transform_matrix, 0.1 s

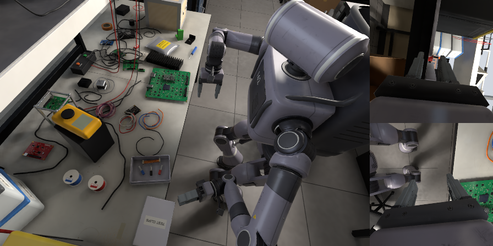R 327 -48 902, -3 20 -98, 99 17 0, 70. L 347 406 766, 86 51 -1, 2 -1 100, 36. Camera 355 573 1536, 6 -56 -82, -98 -20 7
right matrix: -0.166 0.986 -0.030 0.327 0.966 0.169 0.195 -0.048 0.198 0.003 -0.980 0.902; gripper: 0.070
left matrix: -0.507 0.019 0.862 0.347 0.862 -0.005 0.507 0.406 0.014 1.000 -0.014 0.766; gripper: 0.036

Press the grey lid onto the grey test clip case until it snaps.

right matrix: -0.166 0.986 -0.030 0.327 0.966 0.168 0.195 -0.048 0.198 0.003 -0.980 0.902
left matrix: -0.506 0.018 0.863 0.350 0.863 -0.005 0.506 0.407 0.014 1.000 -0.013 0.766
